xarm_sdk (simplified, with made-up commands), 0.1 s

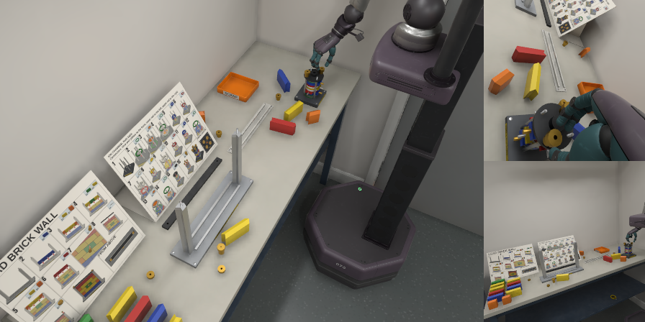R 387 -126 165, 2 0 -100, 59 81 1, 30, tips 16 24 124, 24 69 125, 7 70 125, -10 40 66, -22 39 60. Base. Camera -59 1315 1258, 33 -56 -76, -86 -51 0
arm.set_servo_cartesian([387.3, -126.2, 165.0, 179.5, 1.1, 143.7])
arm.set_gripper_position(268)
arm.move_thumb(15.6, 24.0, 124.3)
arm.move_index(23.7, 69.1, 124.9)
arm.move_middle(6.7, 69.5, 125.2)
arm.move_ring(-9.6, 40.2, 65.6)
arm.move_little(-21.6, 39.0, 59.5)
base.move(0.0, 0.0, 0.0)

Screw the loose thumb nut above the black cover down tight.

arm.set_servo_cartesian([385.7, -125.8, 164.3, 179.9, 0.0, 177.2])
arm.set_gripper_position(272)
arm.move_thumb(16.0, 23.9, 124.3)
arm.move_index(23.7, 69.0, 124.9)
arm.move_middle(6.7, 69.6, 125.2)
arm.move_ring(-9.7, 40.4, 65.6)
arm.move_little(-21.5, 39.0, 59.6)
base.move(0.1, 0.0, 0.0)
